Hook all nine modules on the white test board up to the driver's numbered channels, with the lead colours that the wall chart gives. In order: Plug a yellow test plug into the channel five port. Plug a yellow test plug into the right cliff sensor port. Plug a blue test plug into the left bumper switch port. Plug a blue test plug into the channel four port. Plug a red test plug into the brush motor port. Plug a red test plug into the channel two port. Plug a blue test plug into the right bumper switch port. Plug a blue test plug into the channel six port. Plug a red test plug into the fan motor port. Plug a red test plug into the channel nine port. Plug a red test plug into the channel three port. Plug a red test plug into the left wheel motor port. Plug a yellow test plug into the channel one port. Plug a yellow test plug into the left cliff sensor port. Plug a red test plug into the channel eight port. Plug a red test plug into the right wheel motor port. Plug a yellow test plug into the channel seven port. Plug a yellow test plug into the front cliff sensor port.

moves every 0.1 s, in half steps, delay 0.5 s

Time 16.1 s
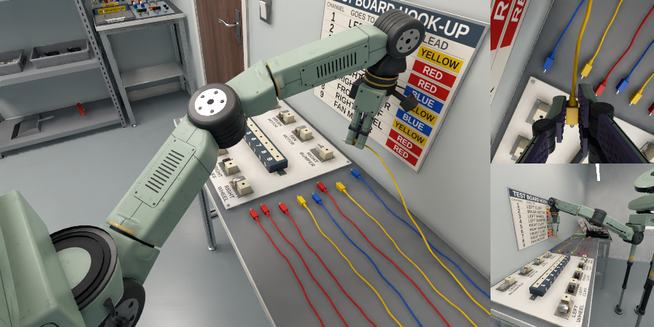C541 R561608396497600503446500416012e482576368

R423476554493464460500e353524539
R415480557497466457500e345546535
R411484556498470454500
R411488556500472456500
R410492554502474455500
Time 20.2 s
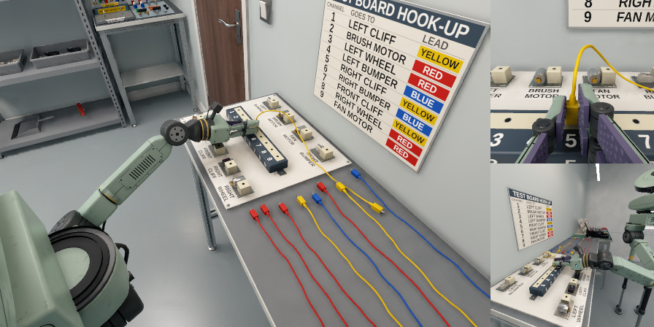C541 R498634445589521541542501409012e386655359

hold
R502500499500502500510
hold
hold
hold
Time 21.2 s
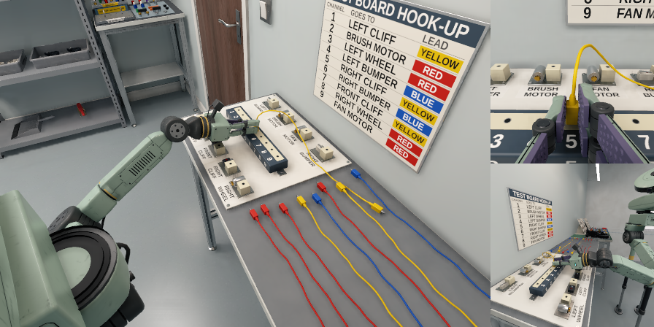C541 R498634445588525540541501409012e385652361

R479494494500498500500
R462484485499498503500
R446464477496498508500
R443440474494498513500
R457414476489494525500
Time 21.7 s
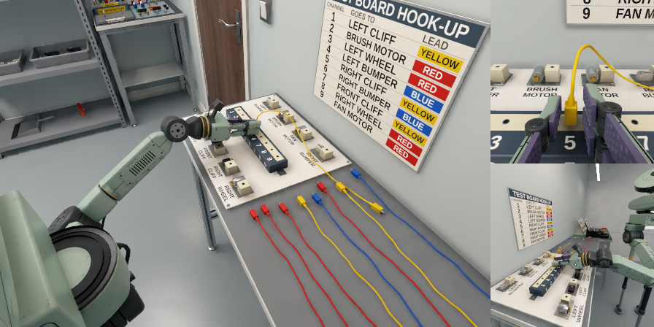C541 R498634445588525540541501409022e385652361

R477396476481490533500
R512404465477482539500
R537428452475474540500
R555450442476468537500
R559460437476464535500
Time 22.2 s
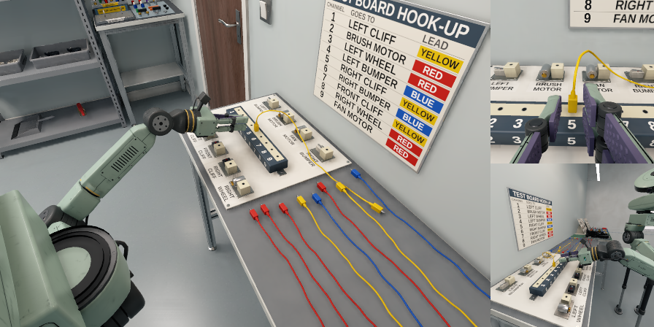C541 R488625440586531541543500410022e378647357

R563470434473462534500
R565476433470462531500e608372528
R567482434469462527500e624420540
R570486431466462526500e640460549
R571490433466462524500e642464536
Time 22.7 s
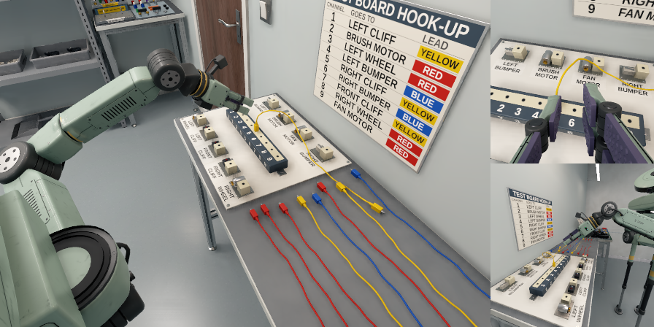C541 R494606429561565546561500420022e379605366

R571490433466460519500e635454515
R573490432466458517500
R573492434466458513500
R574496436466458511500
R573496439467456509500
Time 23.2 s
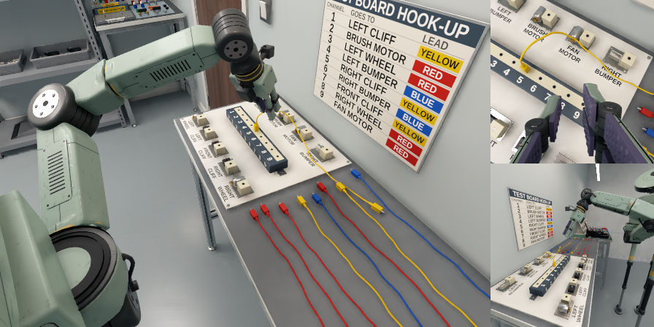C541 R513600410523590537586499448022e414576377

R577498439468454504500
R578500441471454501500
R578504443474452498500
R581506444478450497500
R583510450482448495500
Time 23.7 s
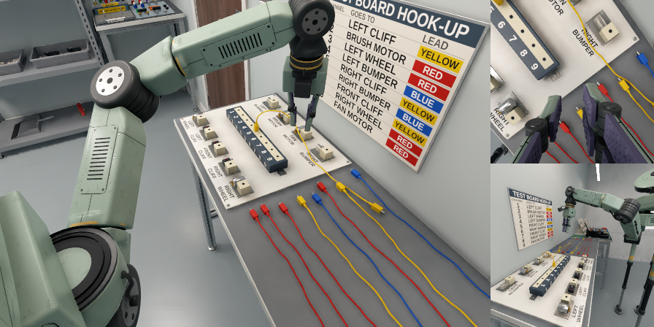C541 R530598395503599515598500480022e440568376

R585516451484448495500
R582534461485448492500
R579554466487450492500
R567578480491456492500
R552592492494466494500
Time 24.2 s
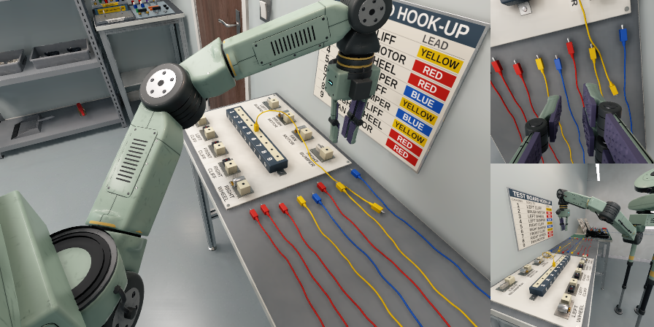C541 R550599380502600492597500523022e463569373

R535590503496478495500
R522578510499486496500
R509558510
R503542510501496497500
R502522506
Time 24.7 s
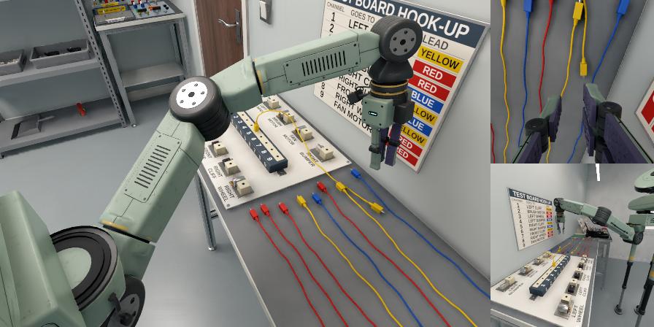C541 R570614372513598484578501563022e476577372

R501508502500500500500
hold
hold
R500518500500506500500
R500536500500512500500
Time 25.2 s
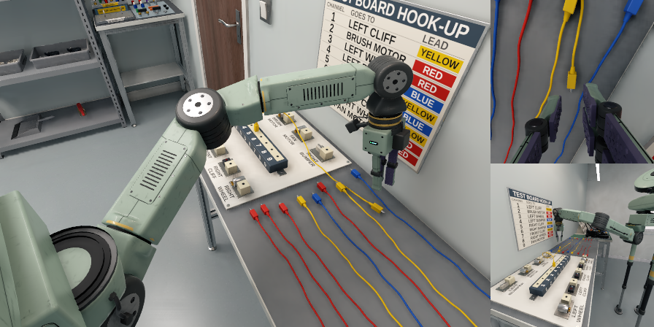C541 R573628374516597484573499569022e475583374

R500556500500512500500
R500564500499508498500
R500560500
R500544500500502500500
R500528500
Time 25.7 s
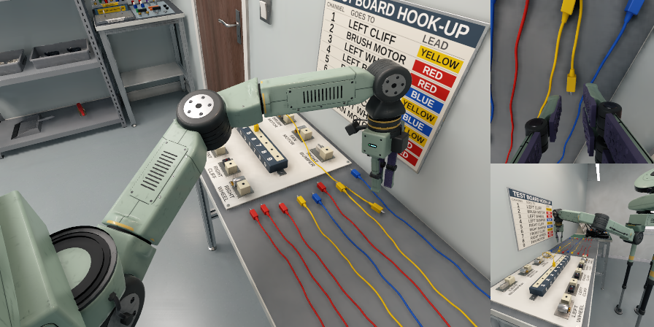C541 R573630373515598484575500566022e476584375

R500516500
R500508500
hold
hold
R500500500500500500478
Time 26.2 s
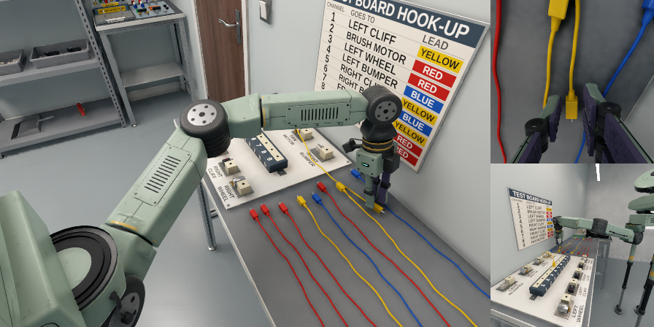C541 R574644373514597482578500562022e475590377

hold
hold
hold
hold
hold
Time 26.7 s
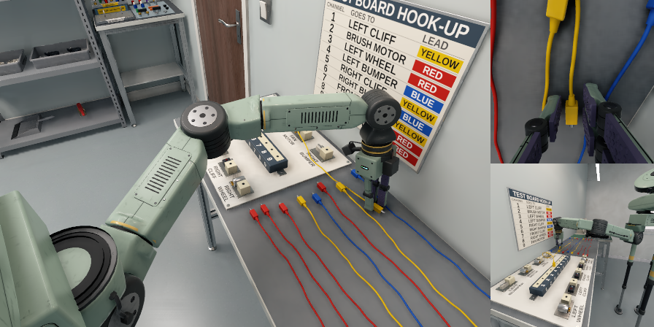C541 R574645373514597483578500562022e475591377

R500498500
R500486500500504500500
R501468502500512500500
R499446503503520501500
R497428505503528503500
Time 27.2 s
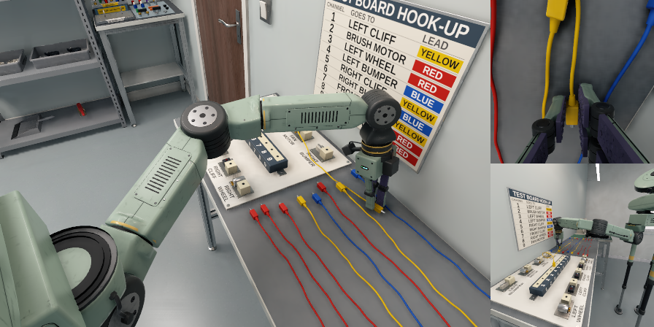C541 R574645373514597483578500562012e475591377

R495414504508540504500
R493408504510550505500
R490412503512556505500
R487418504512560505500
R482434504513558502500
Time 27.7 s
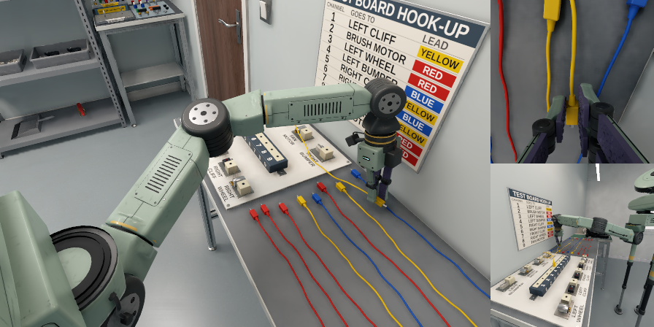C541 R573637374512598482584499554012e476589376

R480440502515560501500
R475448502518560498500
R473454500518560496500
R463458502519560494500
R453462505518556492500e434478523
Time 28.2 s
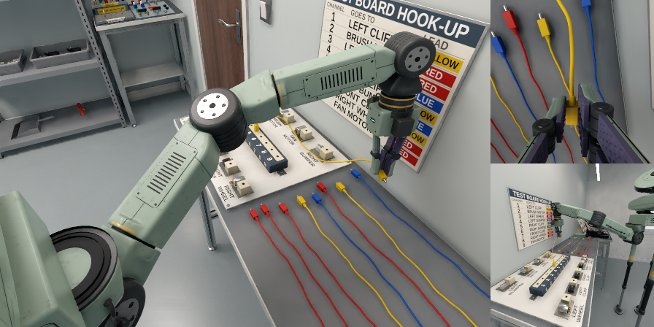C541 R571615375502599488599500510012e484580368

R442466508522554489500e412482533
R432468509522552484500e395488538
R421472511522548482500e386514545
R414476515520546479500e376532546
R408480521519544475500e364542540
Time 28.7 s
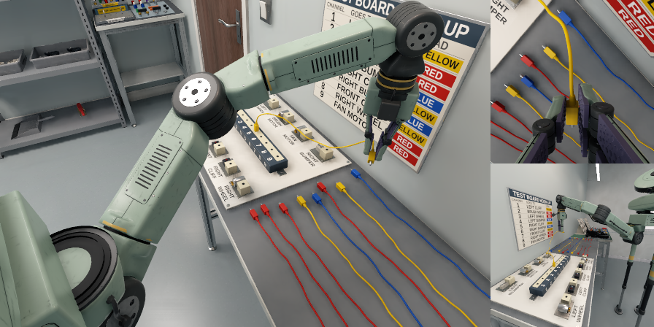C541 R562602375504600506589500454012e474570369

R400482524519542473500
R395486526516540472500
R391490527515538470500e342578507
R390492531512534467500e347596495
R390494531510532467500
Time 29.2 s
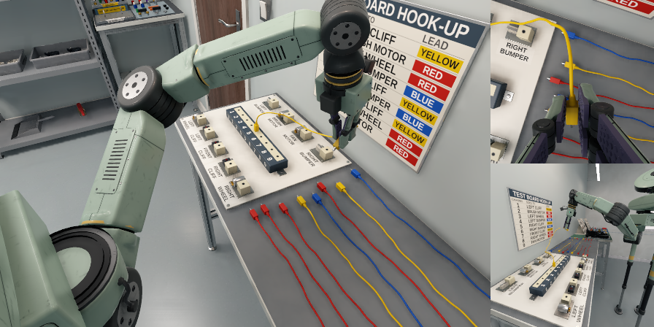C541 R541595379527594520561500420012e443574379

R387498534510532465500
R386502537507532464500
R390506538505530463500
R390510542503530463500
R395514545501530464500
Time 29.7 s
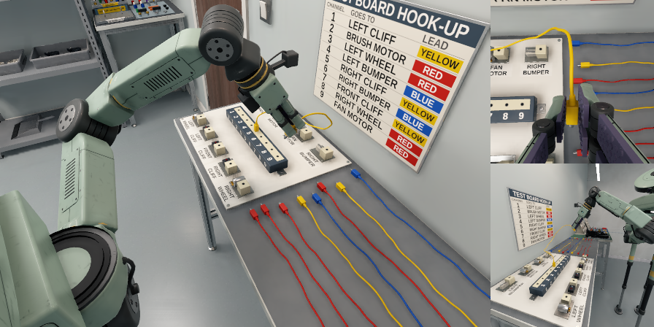C541 R517592385555581520535500406012e411589381

R394522549498530463500
R404538554497526459500
R420560557495522459500
R453592551496512468500
R482620542496506476500
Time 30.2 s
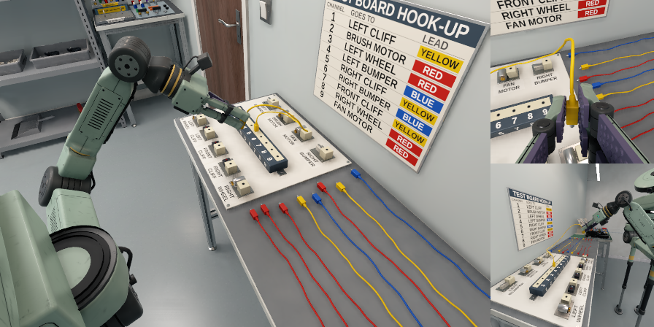C541 R485593395583555505505501400012e385633369

R510624524496502487500
R528610508
R541576497
R549548495
R543524497
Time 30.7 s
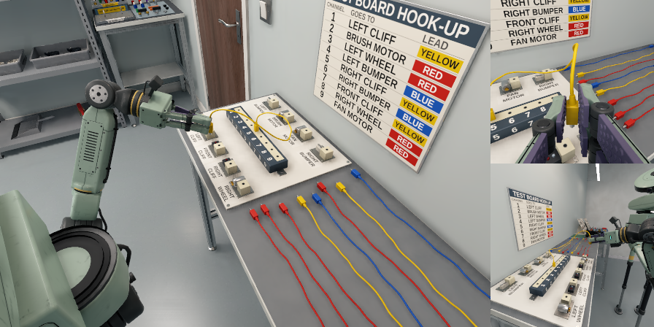C541 R468608407595528491491501400012e388657360

R530512496500500500500
R514504498
hold
hold
hold
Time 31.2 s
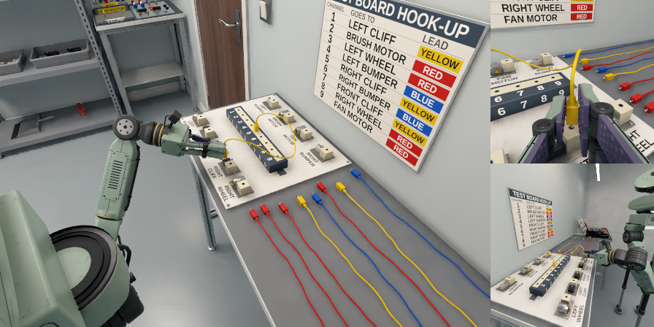C541 R477629408596525490490500401012e397674351

hold
R498502501
R498506501
R498510501
R498510501
R500512500
R500514500
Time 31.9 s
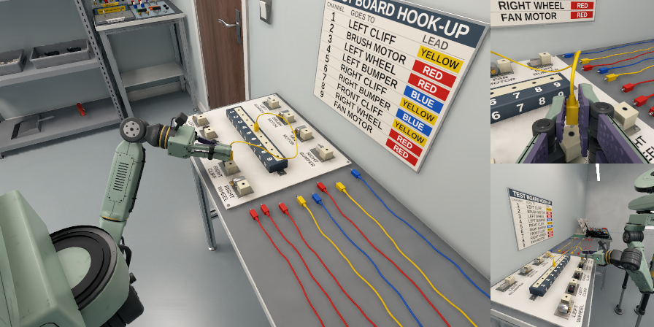C541 R479630408596524490490500401012e399676350

R500518500
R500522500
R502524499
R502524499
R502518499
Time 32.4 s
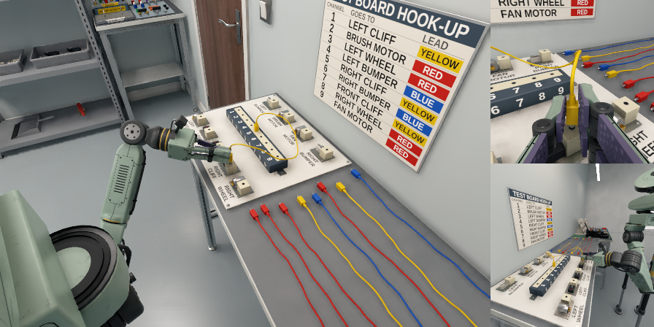C541 R479632408597524490490500401012e399677349

R502516499
R502508499
R502500499
R502498499
R502496499
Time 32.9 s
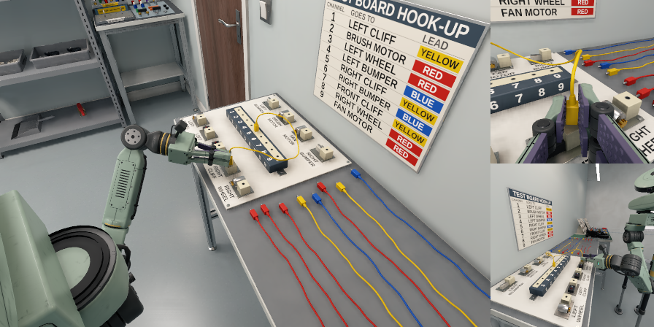C541 R478635408597522491490500400012e400679347

hold
R500496500
hold
hold
R500496500499500498510
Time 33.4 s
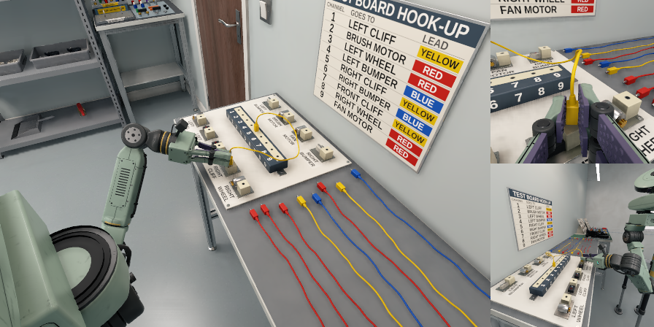C541 R479634408597524490490499401012e400679348

hold
hold
hold
hold
hold
R490498501
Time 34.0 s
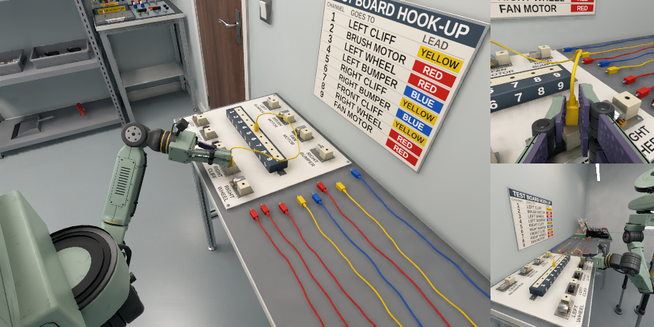C541 R479634408596525490490499401015e400678348

R470492504501500502500
R449476506502498506500
R437454508502498512500
R446426507503500522500
R466400505504502532500
R506398500507506540500
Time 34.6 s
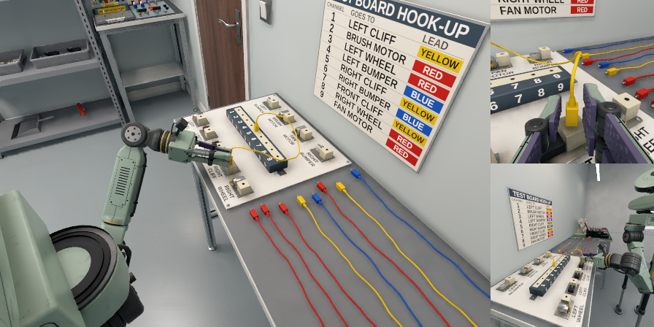C541 R477633408596524490490499401022e399677348

R549410495510514543500
R584432494510520543500
R604454491510524539500e545362576
R615466490512526536500e559364565
R616476490513526534500e577376555
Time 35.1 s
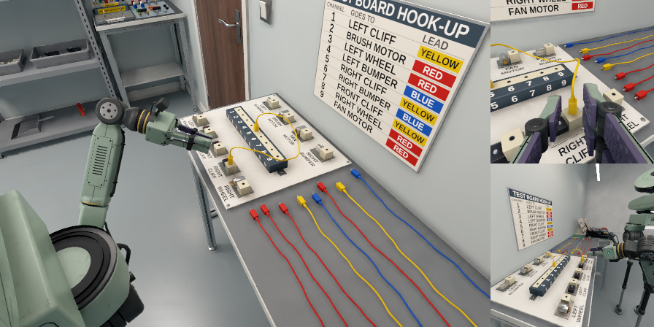C541 R466619410592538491490500401022e389662357

R623482490515528533500
R623488490516528531500e602378534
R622490488518528530500e602370517
R616492490520528529500e618384506
R618496489522530529500
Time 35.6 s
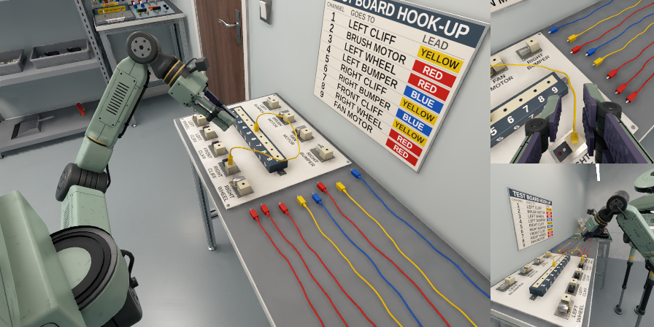C541 R486603408569569481472502404022e396625377

R620498488524532528500
R615500486526532527500
R610502488527532525500
R609508486529534524500
R609516486533536525500
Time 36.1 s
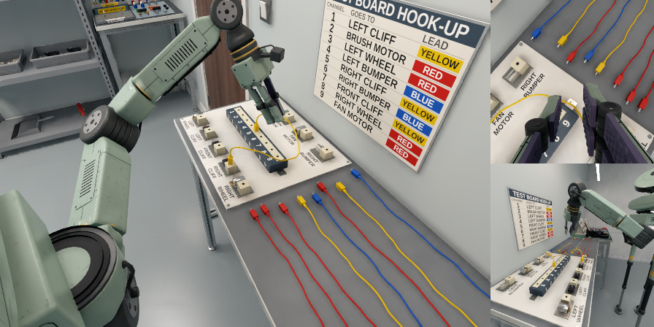C541 R516599405541589478448503415022e423594385

R601532486534536521500
R597552488535536518500
R581578491532530513500
R565600492525526507500
R541606495518518503500
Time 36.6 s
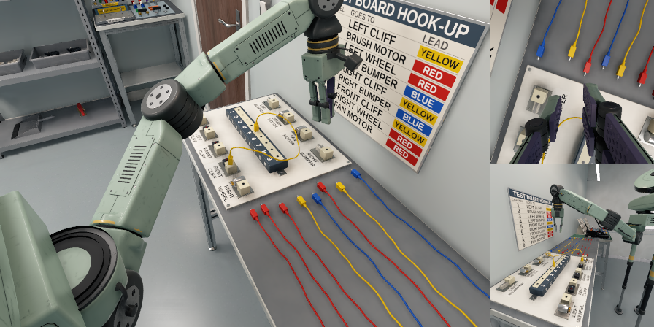C541 R546598402513599490425504434022e463579378

R521596500510512499500
R509574501505506496500
R503554501503504497500
R500534500
hold
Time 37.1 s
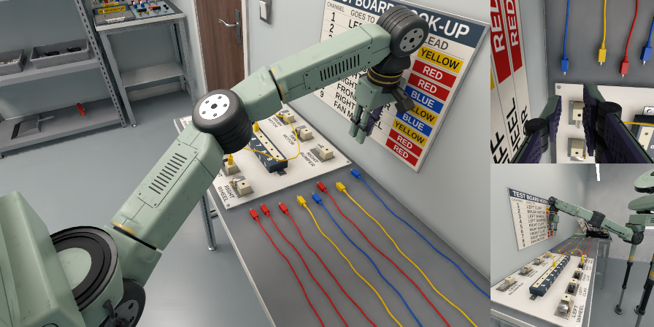C541 R568612398499599515409506459022e486581368

R500504500
hold
hold
R502516499499496496500
R504532499498492494500
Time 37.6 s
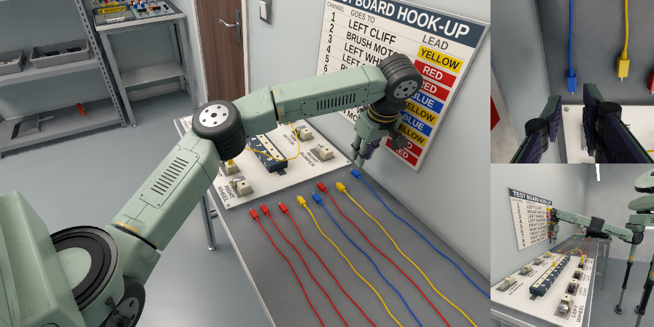C541 R571630398501598521407509465022e483589372

R504550501498492494500
R506556500499494496500
R504552501
R504538501
R503524501
R503514501
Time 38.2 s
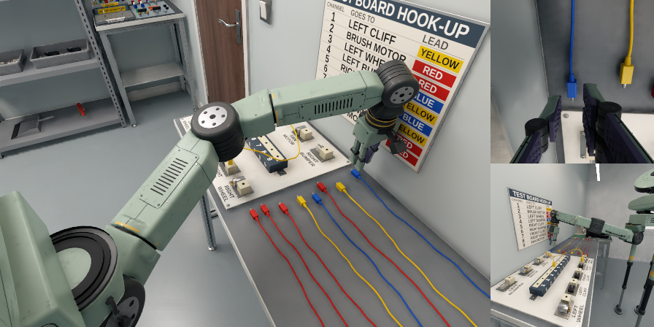C541 R571634398503598520408511462022e481592374

hold
R500502500
hold
hold
hold
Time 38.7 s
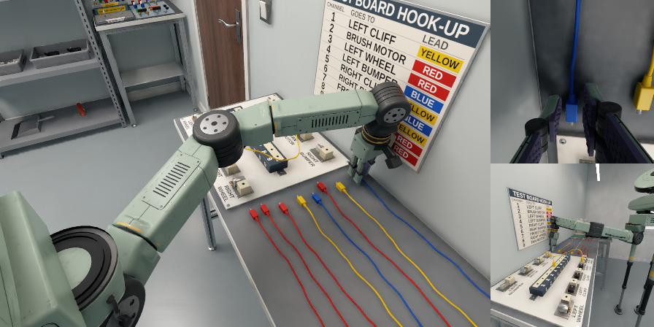C541 R572644398504598520409512460022e481596375

R500502500500500500478
hold
hold
R500500500
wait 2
R500496500
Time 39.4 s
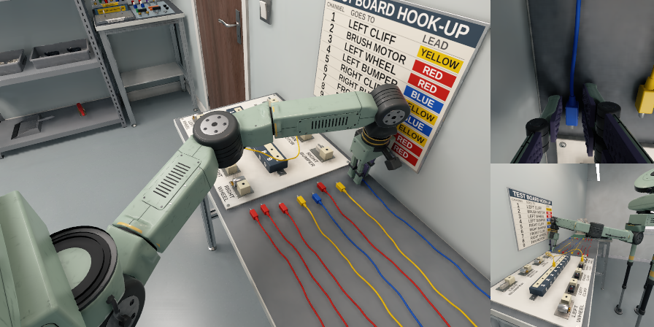C541 R573645398504598520409512460018e481596375

R497484499500496500500
R493466498498492501500
R489442497496486501500
R485422500494478502500
R480406502490468501500
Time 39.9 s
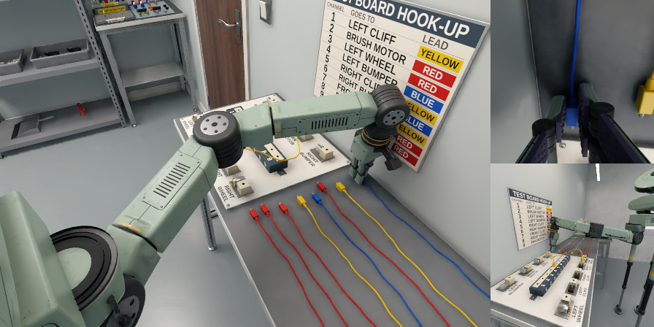C541 R573645398504598520409512460012e481596375

R473398509487460498500
R468400517486454494500
R465412522485452492500
R463426529486450488500
R461434536486448483500
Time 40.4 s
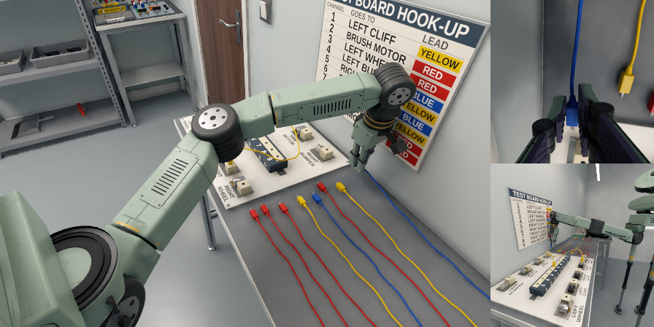C541 R569629398500599516417509445012e482589373

R458444547489448478500
R455450557488452476500
R450460567489456472500
R445464577490458468500
R444472581493462465500
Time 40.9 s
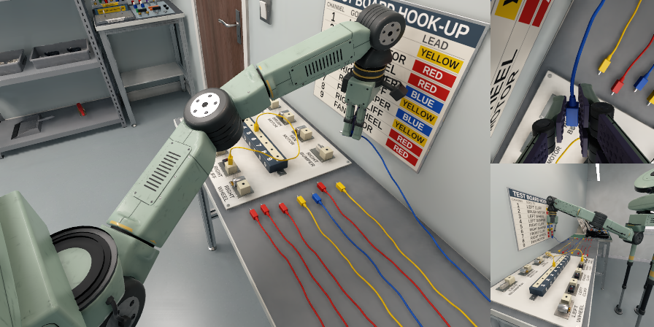C541 R561609403504600505444506417012e481581371

R444476585495466464500
R442482588496468461500
R440484593498470461500
R438488596501472458500e407548526
R439492597504474459500
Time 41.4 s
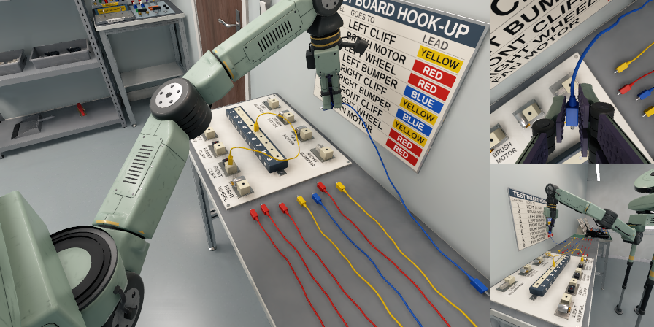C541 R549597419528596501484506401012e464578377

R438496596505474458500
R438498596507476458500
R438502596509476457500
R439508597510476459500
R440514595512478458500
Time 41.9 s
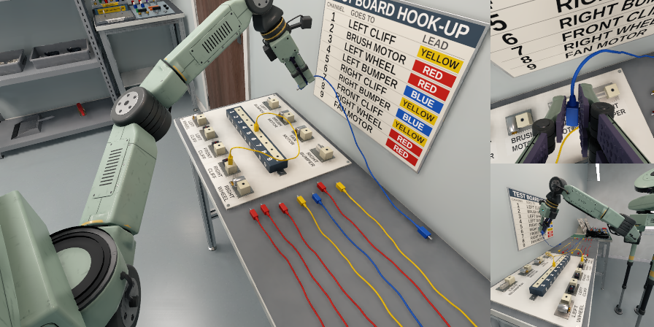C541 R534593443557581511512504401012e441586384

R442522594514480458500
R450542587516486459500
R457564581515492462500
R470596564513498468500
R486618547509502476500
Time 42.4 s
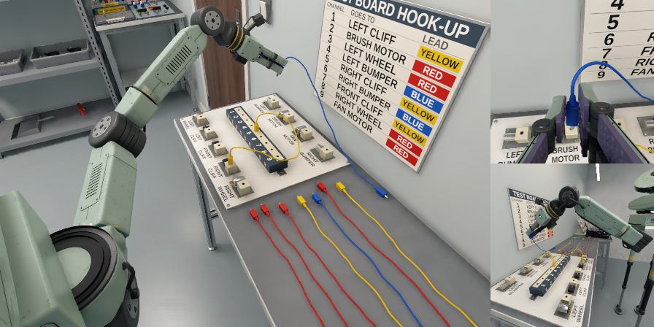C541 R518593467578555530534502406012e422601386

R509618529506502487500
R525604519
R539570517
R542542518
R538522515
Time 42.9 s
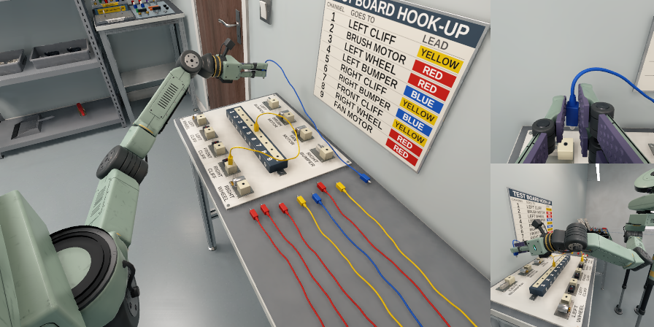C541 R506609487588523541542500409012e417624385

R525510511
R512504505
R503500501
hold
hold
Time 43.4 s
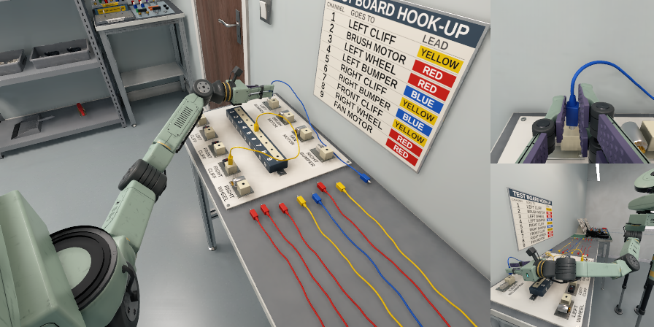C541 R515629493590519540541500409012e429635385

R503502501
R505506503
R504508501
R502508499
R500512500
R500514500
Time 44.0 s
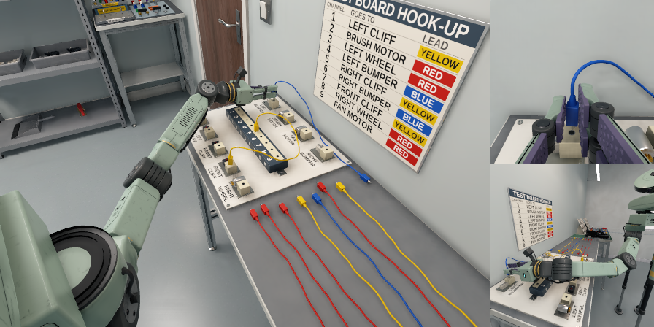C541 R517630494589519541541500409012e431635386

R500522500
R500530500
R503536501
R504540501
hold
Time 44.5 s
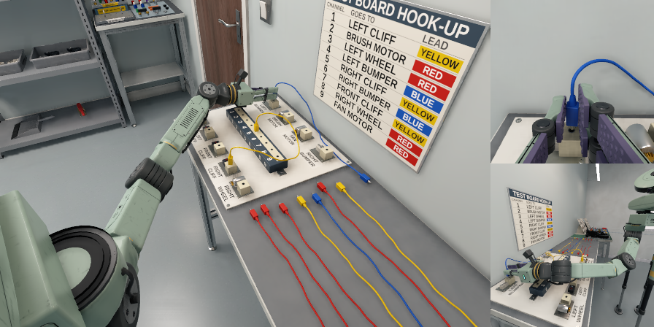C541 R517631494589519541541500409012e432635386

hold
R504516501
R505508503
R504504501
R504500501
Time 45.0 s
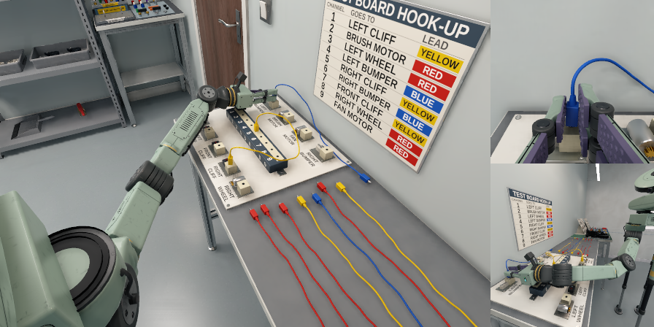C541 R517634494590517541541501409012e432637385

hold
hold
R503498501
hold
R504496501
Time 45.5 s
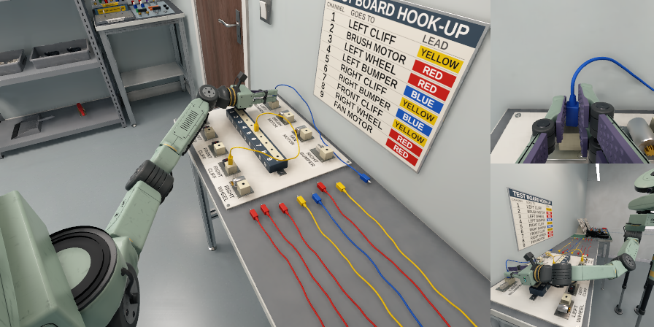C541 R517634494589519541541500409012e431637385

hold
hold
R502494499
R500490500500500500500
R500482500
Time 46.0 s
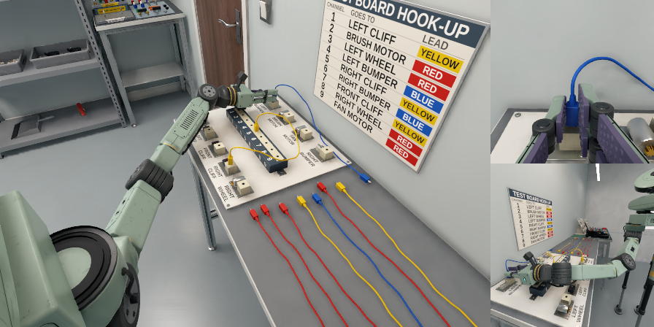C541 R517634494589519540541500409012e432636385

R500474500
R499472498
R499474498
hold
R500504500
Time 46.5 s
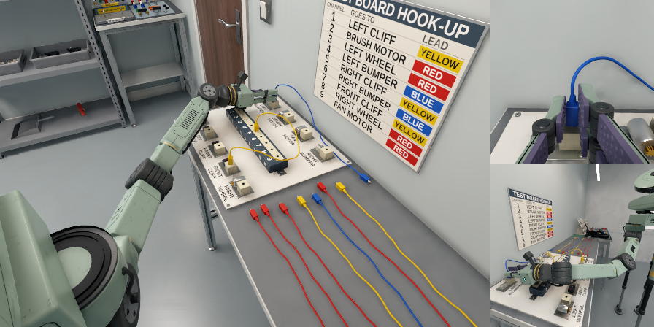C541 R517633494589521540541500409012e431636385

hold
hold
hold
R503508501
R505512503
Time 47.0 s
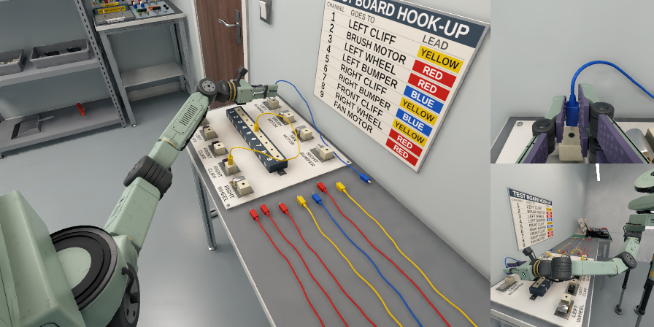C541 R517629494589520540541500409012e431634386

R504512501
R500510500
R498512501
R500514500
R502522499
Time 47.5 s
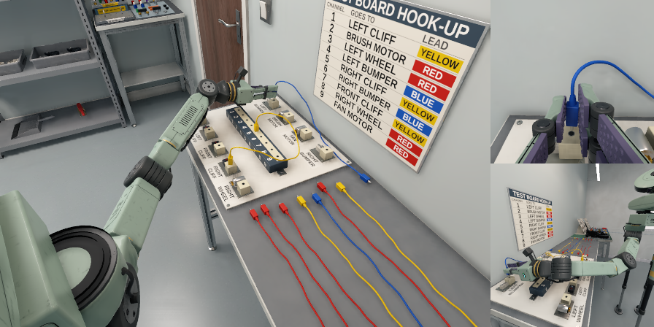C541 R517630494589520540541500409012e431634386

R502530499
R503536501
R503540501
R503540501
R504536501
